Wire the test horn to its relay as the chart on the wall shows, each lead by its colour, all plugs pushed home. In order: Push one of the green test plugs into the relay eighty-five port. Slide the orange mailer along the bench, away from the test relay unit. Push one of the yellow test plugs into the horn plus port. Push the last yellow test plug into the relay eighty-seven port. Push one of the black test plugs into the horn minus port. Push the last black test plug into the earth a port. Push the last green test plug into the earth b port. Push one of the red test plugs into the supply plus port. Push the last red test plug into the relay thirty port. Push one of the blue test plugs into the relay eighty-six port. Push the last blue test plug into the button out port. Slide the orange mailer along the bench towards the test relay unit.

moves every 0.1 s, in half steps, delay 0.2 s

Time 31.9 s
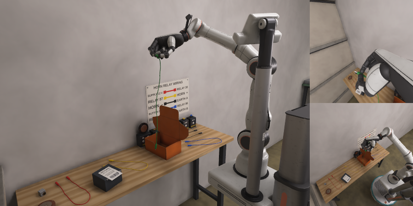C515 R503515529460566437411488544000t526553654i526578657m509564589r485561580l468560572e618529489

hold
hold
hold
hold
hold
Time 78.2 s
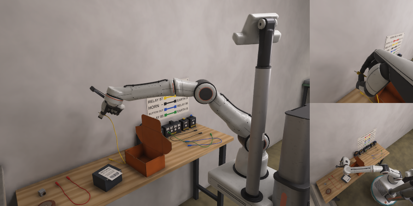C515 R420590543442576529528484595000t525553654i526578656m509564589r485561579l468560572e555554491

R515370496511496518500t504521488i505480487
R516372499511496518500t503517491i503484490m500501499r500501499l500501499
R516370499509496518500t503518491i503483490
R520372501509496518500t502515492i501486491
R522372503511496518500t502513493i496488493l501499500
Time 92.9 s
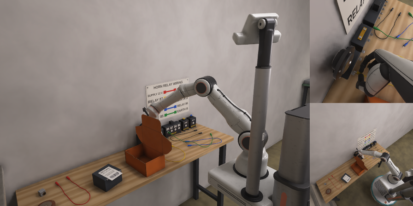C515 R475673602440579488566558549000t525553654i529578657m509564589r486561579l468560572e566557531

R497496508m500499500
R497496508
R497498506
Rt503516491i502486492m500500501r499499501
R500496502t503519489i502483490
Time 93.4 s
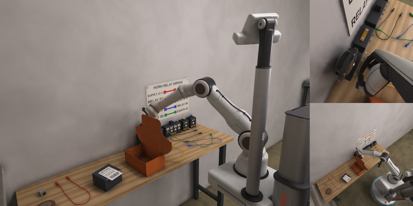C515 R474673603440579488566558549000t526553654i527579657m509564588r486562578l469560571e565559532

Rt503522487i502480488
Rt503524485i501477485
Rt504526483i501473481
Rt506527482i504472480
Ri505473480
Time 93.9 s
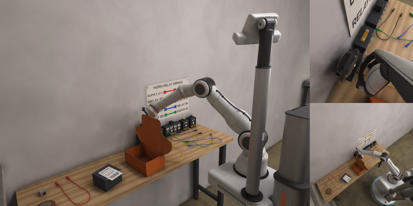C515 R474673604440579488566558548000t525554654i528579658m509564589r485561579l468559572e565559532

Ri506473481
hold
R502500498
R500500502t506527482i506474482
R499500504t505524485i505478486m500500499r500501498
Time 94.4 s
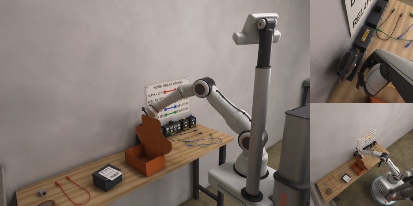C515 R474673604440579488566558549000t525554654i526578657m509564589r485561579l468559572e565559532

R497498506t504520488i504482489m500501498l500501499
R497498508t504521487i504480488m500500499r500501499
R497498508t505524484i505478485m500500501l501500501
R494498509t506527482i506475483r500500501
R494496509t506528481i506474482
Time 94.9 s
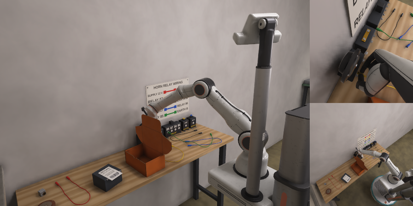C515 R473674605440579488566557549000t525554654i526578657m509564587r485562578l468560571e564560532

R494496511
R494496511
hold
R496496510
hold
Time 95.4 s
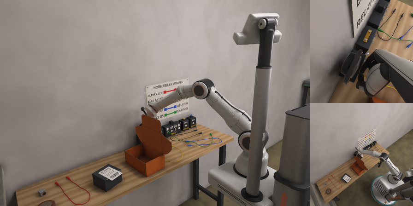C515 R472674605440579488566557549000t525554654i526578657m509564588r486562579l469560572e564561533

hold
R494496511
R492494511
R492494513t504527483i506473481
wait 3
R495496507
R498496502
R500496500
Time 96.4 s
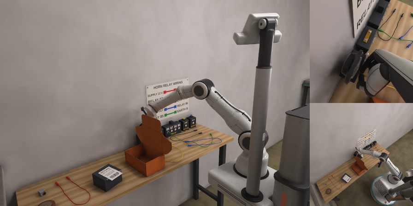C515 R472673606440579488566558548000t523554654i526578657m509564588r486562579l469560572e563561533

R502496498
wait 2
Rt503520489i504480487
Rt501507496i501493496
Rt500499500i500501500l500500501
R500496498t500499500l500500501
Rt500498500i500502500l501500500
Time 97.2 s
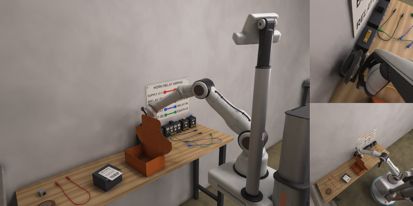C515 R472673606440579488566558549000t524554654i526578657m509564588r486562579l469560572e564561533

Rt500497500i500502500l501500500
Rt500494500i499506500m500499503r500499502l501499501
Rt501493500i499509499m500498509r500500505l501497506
Rm500497511r500499506l501498504
Ri499502500m500499510r500497509l501498507
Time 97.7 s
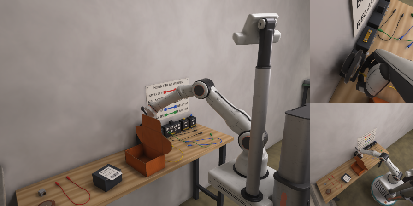C515 R472673605440579488566558549003t524550654i526583657m509564589r486561580l468559572e564561533

Rm500500507r500497507l501499506
R508494499t500500501m500500503r500498505l501499506
R512488500i500499500m500500503r500500503
R516482499r500499502
R521478497
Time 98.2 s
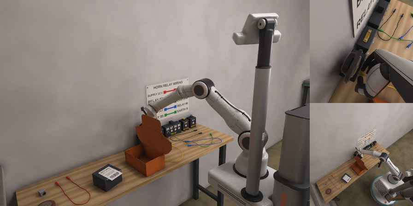C515 R472673605440579488566558549010t524544654i525589657m509561603r486558591l469556583e564560533

R538470500505500497500
R556464503511500492500l500500501
R571474511521500483500
R582490519532500475500
R593502513535496469500
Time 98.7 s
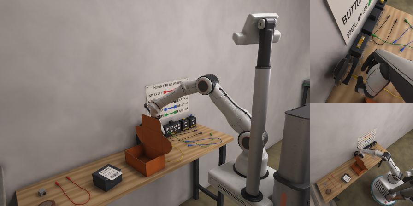C515 R481667606442581492567554551009t524545655i525589657m509561605r486557593l470556584e570553529

R601508500530494466500
R611516487523490469500
R609522479517488472500
R591522466516488474500
R563522459516488476500
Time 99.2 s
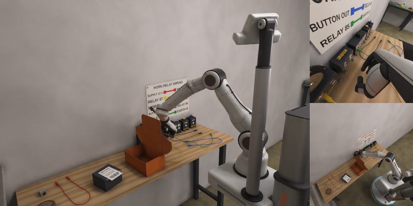C515 R508668609464592512573520565009t524545655i525589657m509561605r486557593l469556585e576545522

R534528465511492483500
R516534476506498491500
R506522489
R505506497
hold
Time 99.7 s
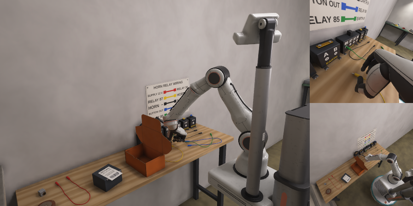C515 R524676601478596520568500573009t524545655i525589657m509561605r486557593l469556585e577543518

hold
R499506504500498500500
R498514510500496500500
R498518514500496500500
R498516512
R499516506
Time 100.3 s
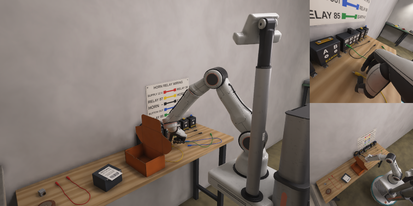C515 R523679601479596520568500574009t524545655i525589657m509561605r486557593l469556585e576544519

R502514500
R502512498502498500500
R502508498
R502504498500500500500
hold
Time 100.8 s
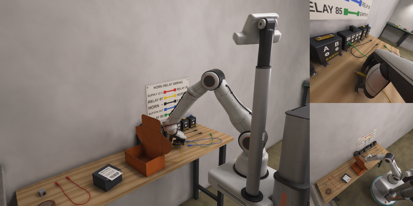C515 R523683603479596520567500575009t524545655i525589657m509561605r486557593l469556585e573547522

hold
hold
Rt500505500i501495500
hold
Ri501495500
Rt499502500i500495500
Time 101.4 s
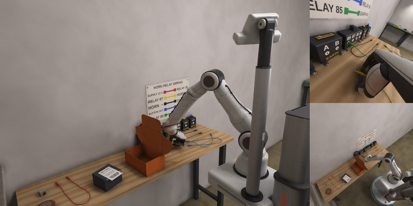C515 R523684603479596520567500575005t525548655i525586657m509561605r486557593l469556585e573547522

Rt499502500i500495500
Rt499503500i500495500
Rt500503500i500498500
Rt501504498i501495497m499500499l501500499
Rt502515492i503484490m500500496r500501497l501500497
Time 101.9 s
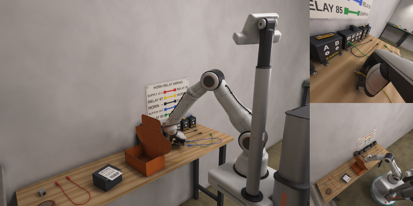C515 R523684603479596520567499575000t524551655i526580657m509561605r486557593l469556585e573547522

Rt504525485i506475483m500500495r500500496l501501496
Rt504527484i506474482m500500495r500500496l501501496
Ri506474483m500500495r500500496l501501496
Rt504523488i505478487m500500496r500500496l501501497
Rt503519490i504482489m500500496r500501496l500501497
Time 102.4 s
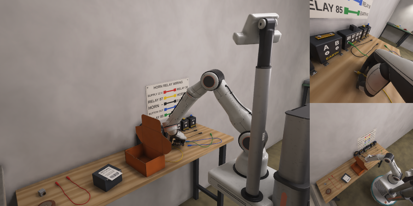C515 R523684603479596520567499575000t525553654i526578656m509562599r486557589l470557580e573547522

Rt502515493i503485492m500500496r500501496l500501497
R502496498t502513494i503488493m500500496r500501496l500501497
R502490498m500500496r500501496l500501497
R504474503500500502500
R507452507499502504500m500502497r499502498l500501498
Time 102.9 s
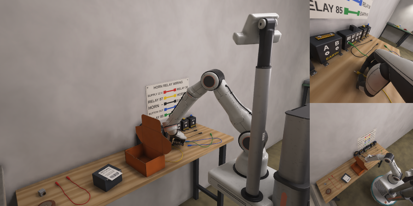C515 R523684603479596520567499575000t525553654i528578657m509562592r486558582l469558575e573547522

R518440527498508512500
R533446558494516523500
R546458578489520529500r500502499
R551472583484518524500t502515492i501486492
R550486577481514517500t502518490i501483489
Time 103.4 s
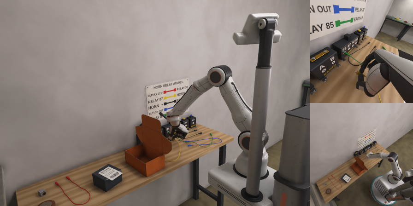C515 R527672612469593519572510569000t525553654i529578657m509564589r486560580l469560573e582542520

R544498564480508509500t503521488i501480487
R533506550481504505500t503524486i501478485
R521510544485500504500t504526484i503475483
R510514538489498502500t505529482i505473481
R497514530
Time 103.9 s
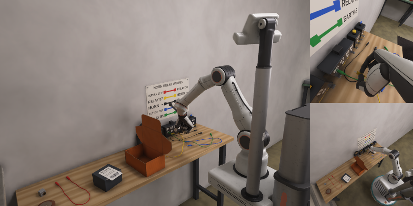C515 R538670630458591505575531558000t524553654i527578656m509564589r486561579l469560572e589544531

R493512521500500502500t505526484i505476483
Rt506529482i506473481
Rt505526484i505476484
R500496498t504523487i504479487m500501499r499501499l500500499
Rt503519490i503483490m500501497r499501497l500501498
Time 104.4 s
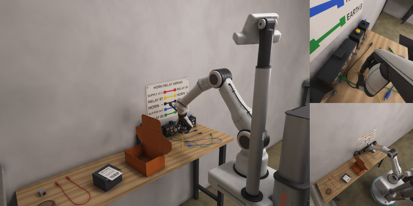C515 R537673636457590502574534557000t525553654i526577656m509564589r486561579l469560572e587548538

Rt502515492i502487492
Rt503513493i501488493m500500499r500500499
R500500498t503513493m500500502r500500501l501499501
hold
hold
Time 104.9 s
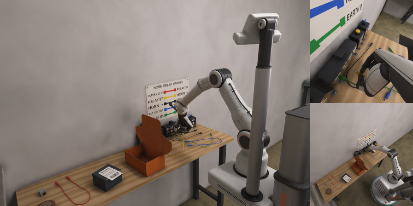C515 R537673636457590502574534557000t525553654i526578657m509565586r485562577l468561570e587548537

hold
hold
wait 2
R494498511498502500500
R486498522
R482500525
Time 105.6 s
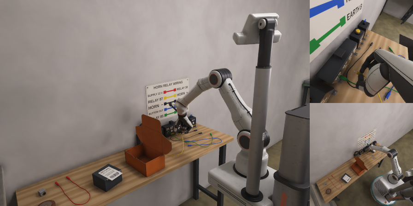C515 R537673635457590502574534557000t525553654i527578657m509565588r486562578l468560571e587548537

R485500520t502517491i502485491m500499501r500500501l501500501
R489498517502500500500
R492496513t503517491
R494498509t503514493i503488493r500500499
R495498507
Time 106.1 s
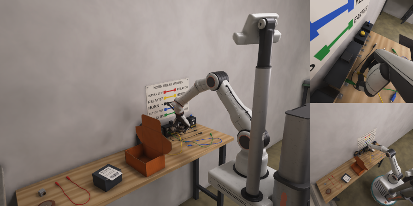C515 R533674641458591502575534557000t525553654i526578657m509564589r486562579l469560572e585553542

R495498505
R495498505
R497496508t502515492i501486492
R495496507t504518490i502483490
R495496507t505521488i503480488
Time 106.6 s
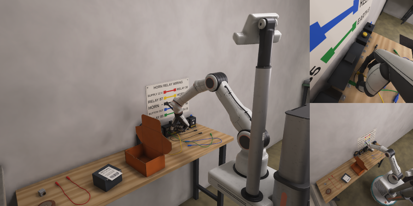C515 R531674643458591502575534556000t525553654i528578657m509564589r486561579l469560572e583554543

Rt506524486i505478485
Rt504521488i504481488
Rt505524486i505478486
Rt505526484i505475483
Rt506529482i506473481
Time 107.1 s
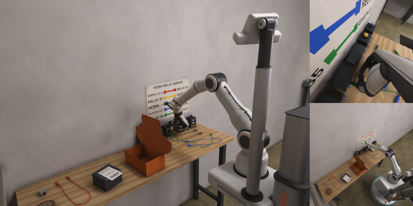C515 R531674644457590502575534557000t524553654i526578657m509564589r486561579l469560572e583555543

hold
R498496502
R497496506
R495496507
R495496507
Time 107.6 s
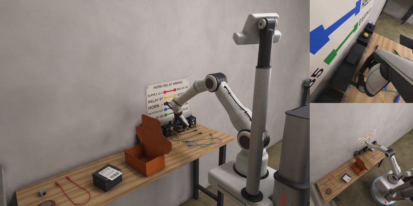C515 R531674644457590502575534557000t524554654i526578657m509564589r486561579l469560572e583555544

R495496507
R493494507
R492494509
R492494511
R490494511
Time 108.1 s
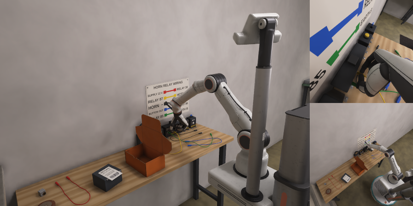C515 R530674646458591502575534556000t524554654i526578657m509564589r486561579l469560572e582556544

R490494511
R495494507
R495494507
hold
hold
